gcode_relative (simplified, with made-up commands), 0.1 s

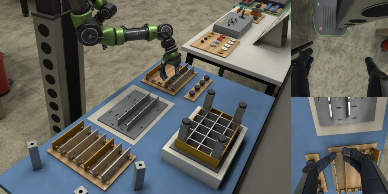R 477 38 97, -4 0 -100, -98 20 4, 14, tips 0 -16 145, 12 15 147, -12 15 146. L -49 224 78, -10 0 -99, -99 5 10, 126, tips 0 75 145, 12 -74 147, -12 -74 147. Base. Camera 727 -1098 822, -24 77 -60, 93 36 9

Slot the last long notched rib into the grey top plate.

T1 G91 G1 X8.1 Y21.6 Z0.0 A0.1 B-0.9 C-0.1 S14.2
